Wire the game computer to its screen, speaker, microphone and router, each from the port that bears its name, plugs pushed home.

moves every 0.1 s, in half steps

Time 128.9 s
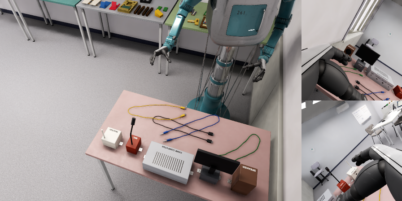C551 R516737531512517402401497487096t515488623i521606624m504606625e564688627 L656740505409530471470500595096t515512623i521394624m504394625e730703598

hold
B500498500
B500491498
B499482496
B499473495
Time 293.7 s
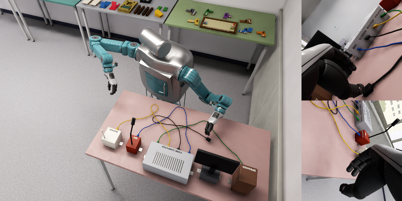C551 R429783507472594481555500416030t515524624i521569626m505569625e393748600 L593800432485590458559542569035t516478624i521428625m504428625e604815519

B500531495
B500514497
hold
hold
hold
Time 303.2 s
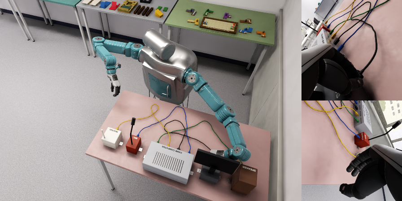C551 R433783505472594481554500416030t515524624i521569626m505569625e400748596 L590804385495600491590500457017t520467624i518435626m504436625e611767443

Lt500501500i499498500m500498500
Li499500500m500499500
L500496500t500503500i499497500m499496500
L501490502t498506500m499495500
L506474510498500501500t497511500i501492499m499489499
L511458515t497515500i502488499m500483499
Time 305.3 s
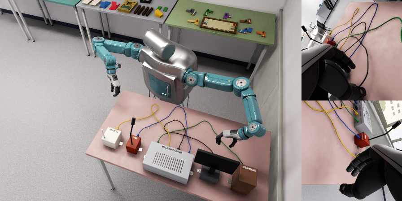C551 R433783505472594481554500416030t515524624i521569626m505569625e400748596 L606782402492598483591500458048t515485624i521422625m504421625e631731466

hold
hold
hold
hold
hold
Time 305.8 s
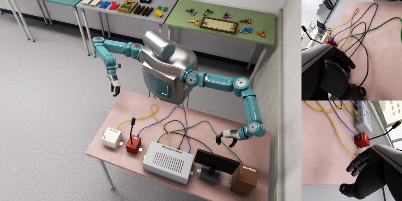C551 R433783505472594481554500416030t515524624i521569626m505569625e400748596 L606782402492598483591500458048t515485624i521422625m504421625e631731466

done
